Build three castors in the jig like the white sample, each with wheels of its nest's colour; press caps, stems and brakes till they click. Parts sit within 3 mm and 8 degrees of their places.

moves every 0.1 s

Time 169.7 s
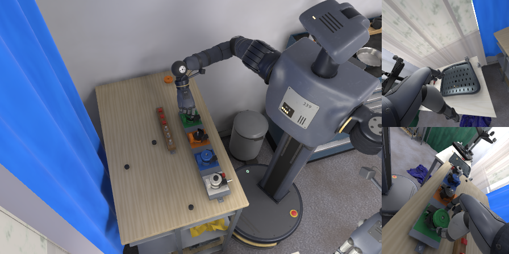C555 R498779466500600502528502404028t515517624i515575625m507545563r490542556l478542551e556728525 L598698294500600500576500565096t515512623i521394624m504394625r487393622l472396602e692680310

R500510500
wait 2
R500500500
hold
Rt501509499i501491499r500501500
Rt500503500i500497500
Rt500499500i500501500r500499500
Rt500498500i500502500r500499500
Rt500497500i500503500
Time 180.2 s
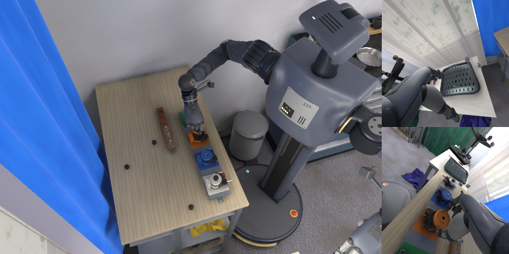C555 R506771438501600499528499404029t515516624i515575625m507545563r490543556l478542551e544731521 L598698294500600500576500565096t515512623i521394624m504394625r487393622l472396602e692680310

hold
R501505499
R501510497501500501500
R501511498
R500510499
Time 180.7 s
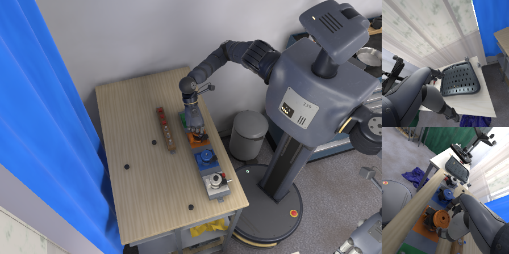C555 R506775437500600500528501404029t515516624i515575625m507545563r490543556l478542551e545732521 L598698294500600500576500565096t515512623i521394624m504394625r487393622l472396602e692680310

R500511500
R500511500
R500511500
R500510500
R500506500
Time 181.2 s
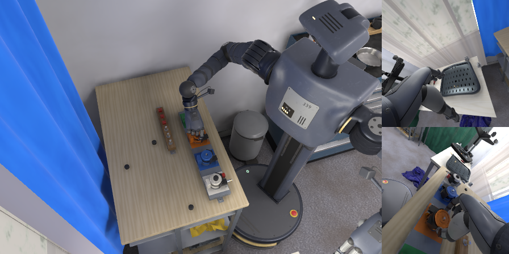C555 R507781437500600500529500404029t515516624i515575625m507545563r490543556l478542551e546733520 L598698294500600500576500565096t515512623i521394624m504394625r487393622l472396602e692680310

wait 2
Rt500509499i501491499
Rt500503500i500497500
Rt500499500i500501500
Rt500498500i500502500
Rt500497500i500503500
Rt500496500i500504500
Rt500493500i500508500m500499505r500498504l500498504
Rt500496500m500499506r500499503l500499503
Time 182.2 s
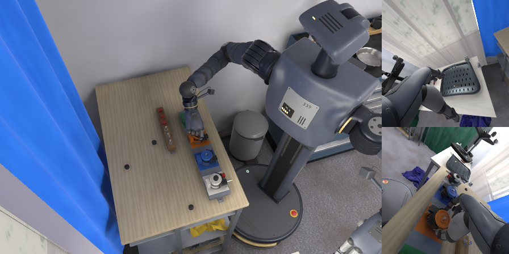C555 R507781437500600500528500404036t515512624i515579625m507545563r490543556l478542551e546733520 L598698294500600500576500565096t515512623i521394624m504394625r487393622l472396602e692680310

Rm500500506r500498507l501498506
Rm500500506r500499504l501499503
R500498500m500500505r500500504l500500502
R500488500m500499504r500500502l500500502
R500477500r500500502
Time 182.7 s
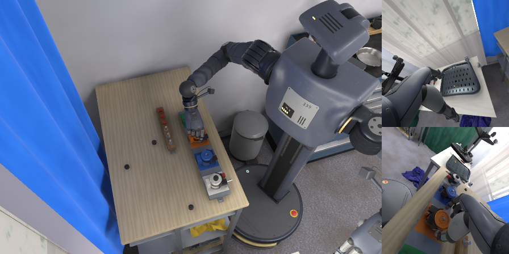C555 R506779437500600500528500404041t515508624i515585625m507544573r490541563l478540557e545733520 L598698294500600500576500565096t515512623i521394624m504394625r487393622l472396602e692680310

R500474500r500500502
R500477500r500500502l501500502
R500486500r500499501
Rr500499501
hold
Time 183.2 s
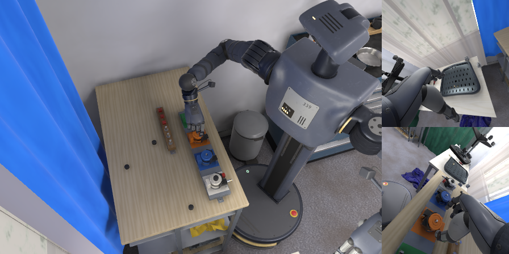C555 R507770437500600500528500404041t515508624i515585625m507543574r490540566l479539560e543730521 L598698294500600500576500565096t515512623i521394624m504394625r487393622l472396602e692680310

hold
Rt500499500i500501500
Rt500495501i500506501
Rt500488501i500514500
Rt501483499i501517498
Rt501485498i501513498
hold
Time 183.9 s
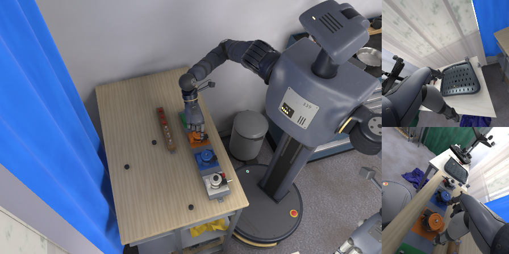C555 R506770437500600500528500404063t515494625i515601625m507543574r490540566l479539560e543730521 L598698294500600500576500565096t515512623i521394624m504394625r487393622l472396602e692680310

Rt500496499i500503499
hold
hold
R490497500500502500500t500508502i500487502
R478496499500504500500t500512501i500482497
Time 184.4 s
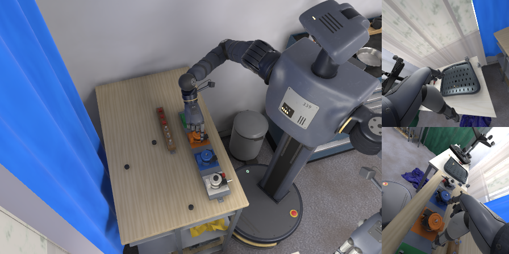C555 R505769437500600500527500404069t515489623i515603624m507543574r490540566l479539560e542730521 L599698294500600500576500565096t515512623i521394624m504394625r487393622l472396602e692680310

R463503499500508500500t500511501i500484495
R453512498500511500500t500510498i500487485
R449519498500511500500t500509494i501488486
R448521499500510500500t500512487i501489490
R448522499500510500500t500511484i501491496
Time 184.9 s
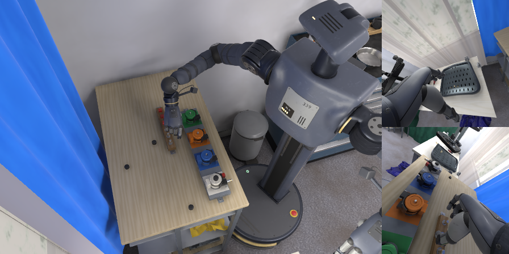C555 R484775436501600500512500401039t516506621i516577610m507543574r490540566l479539560e530732515 L598698294500600500576500565096t515512623i521394624m504394625r487393622l472396602e692680310

R449523498500510501500t500511488i500497499
R452524498500510501500t501511494i500497500
R456523498500510501500t500501500i501497499
R468520499t500501499i500498500
R480516499500502501500t500502499
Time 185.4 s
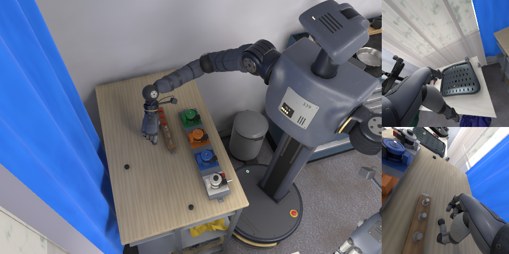C555 R457788435501600501494501400022t516519608i517570607m507543574r490540566l479539560e520736504 L598698294500600500576500565096t515512623i521394624m504394625r487393622l472396602e692680310

R491509499t500500499
R498503500t500502499i500497499m500500499r500500499l500500499
Rt501502500i500501500m500500501r499500500l500499500
Ri500501500
R500502500r500500501
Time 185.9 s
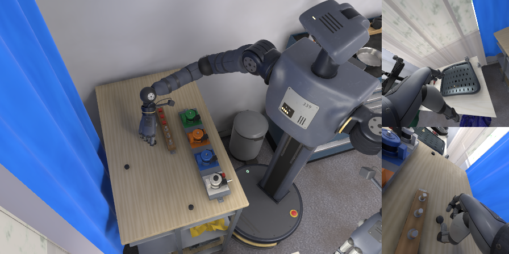C555 R455790435500600501494501400019t517523606i517570607m507543574r490540566l479539560e519737502 L599698294500600500576500565096t515512623i521394624m504394625r487393622l472396602e692680310

R499510500
R499517501499501500500
R499519501
R500517501
R500510500
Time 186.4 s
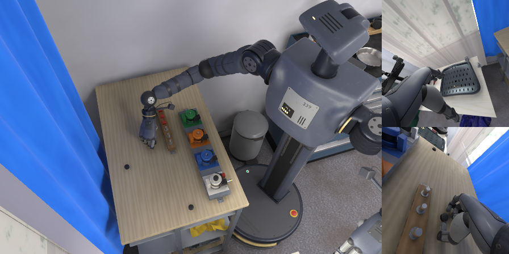C555 R455797436500600499493500400018t517523607i517570607m507543575r490540566l479539560e520740500 L598698294500600500576500565096t515512623i521394624m504394625r487393622l472396602e692680310

R500504500
hold
hold
Rt500504500i500496500
Rt500505500i500495500
hold
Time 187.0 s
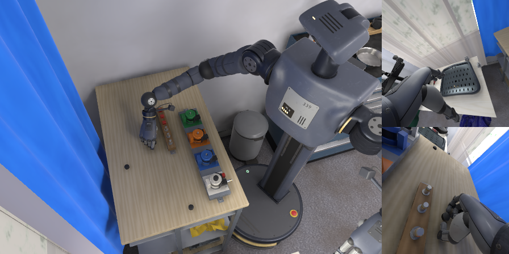C555 R455799436500600500493500400014t517526607i517567607m507543575r490540566l479539560e520740499 L598698294500600500576500565096t515512623i521394624m504394625r487393622l472396602e692680310

Ri500495500
Rt500502500i500495500
hold
Rt500498500i500499500
Rt500501499i500498499m500500498r500500498l500501499
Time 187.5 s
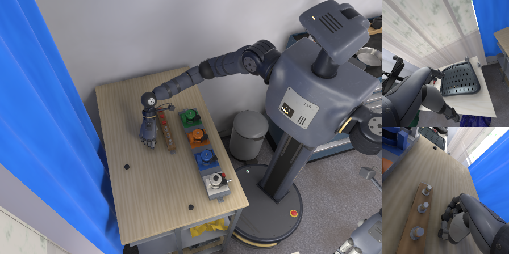C555 R455799436500600500493500400010t517528607i518563608m507543575r490540566l479539560e520740499 L598698294500600500576500565096t515512623i521394624m504394625r487393622l472396602e692680310

R500498500t501503498i501497498m500500497r500500497l501500497
R501490500500499500500t501505498i501496498m500500497
R505480500500497500500m500500497r500500497l501500497
R517473501500495500500m500500497r500500497l501500497
R529471501500493500500i500496499m500500497r500500497
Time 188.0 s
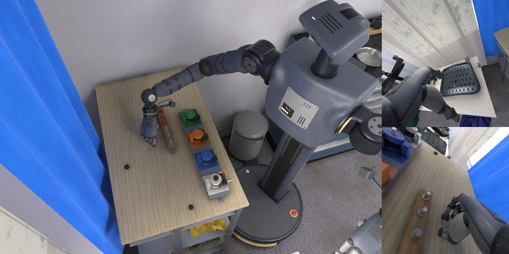C555 R456793436500600500496500400008t518530606i518562607m507543571r490540563l479539556e521737503 L598698294500600500576500565096t515512623i521394624m504394625r487393622l472396602e692680310

R539475502500491500500m500500497r500500497l500501498
R545480502500490499500e519492521
R548483502500491499500m500500497r500501498l500501499e522494519
R548486502500491499500
R548487502500491499500i501495498m500501498l500501499
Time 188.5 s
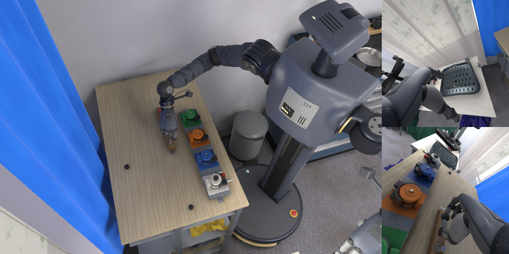C555 R479781436500600500512500401008t518530606i518563608m507543566r490540559l479540553e531733515 L598698294500600500576500565096t515512623i521394624m504394625r487393622l472396602e692680310

R548488502500491499500r499501499l500501499
R546490502500491500500
R542492502500491500500
R531497501
R520502501500498499500
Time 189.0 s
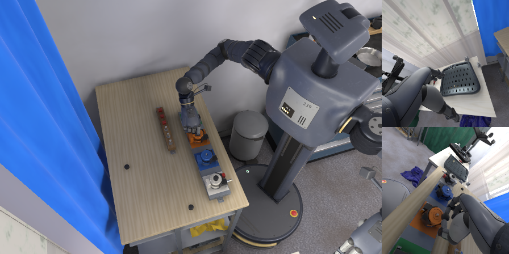C555 R504776437499600500528500404008t518530606i518563608m507544565r490541558l478541553e543730521 L599698294500600500576500565096t515512623i521394624m504394625r487393622l472396602e692680310

R509503500
R503501500
hold
hold
Rt499501499r500501499
hold
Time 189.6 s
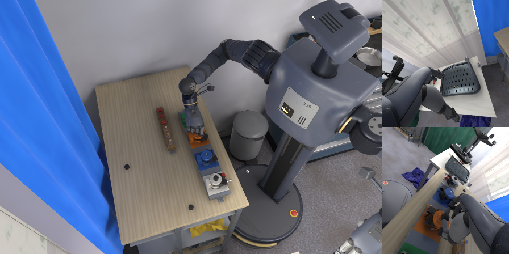C555 R506777438500600500528500404008t518530606i518563608m507544565r490542558l478541552e544730522 L598698294500600500576500565096t515512623i521394624m504394625r487393622l472396602e692680310

hold
R499506499499500500500
R499511499498500501500
R500512499
R501509500
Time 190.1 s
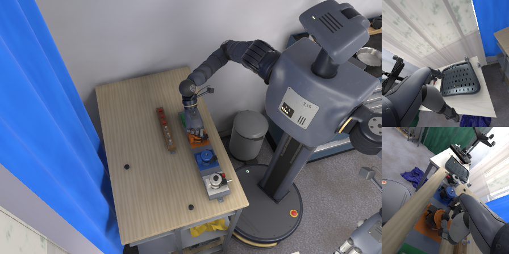C555 R506780437499600498528498404008t518530606i518563608m507544565r490542557l478541552e546731521 L598698294500600500576500565096t515512623i521394624m504394625r487393622l472396602e692680310

R500505500
hold
hold
hold
Rt500501500i501497499
Rt500500499i500499500
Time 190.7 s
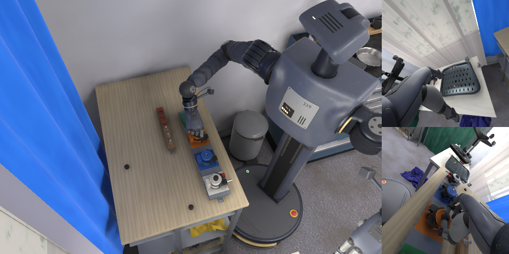C555 R506782437499600498528498404008t518530606i518563608m507544565r490542557l478541552e546732521 L598698294500600500576500565096t515512623i521394624m504394625r487393622l472396602e692680310

Rt500498500i500502500
Rt500497500i500503500
Rt499496501i499504500
Rt499494500i499506499m500500502r500500502l500500502
Rt499496500m500499505l500500503
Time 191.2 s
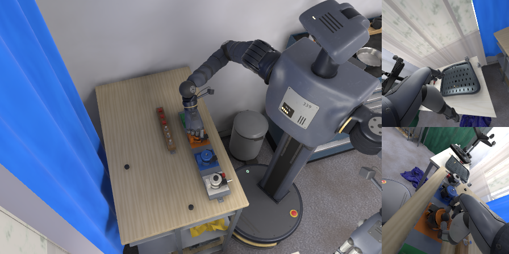C555 R506782437499600498528498404016t517525607i517567608m507544565r490542558l478541553e546732521 L598698294500600500576500565096t515512623i521394624m504394625r487393622l472396602e692680310

Rm500500506r500498506l500499503
Ri500501500m500500506l500500503
Rm500500504r500499504l501498503
R500495498m500500503r500500502l501499503
R499486494r500500502l501499503
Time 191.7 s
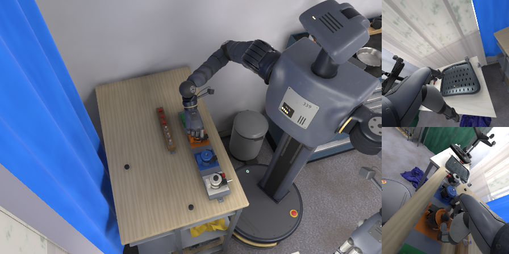C555 R506781437499600498528498404019t516523606i517570607m507544573r490540564l479539558e546732521 L598698294500600500576500565096t515512623i521394624m504394625r487393622l472396602e692680310

R498484482500501500500r500500502
R496491465500503500500
R495498453501504500500e468519472
R494503448501504500500e470525464
R494506447500504500500e475527458
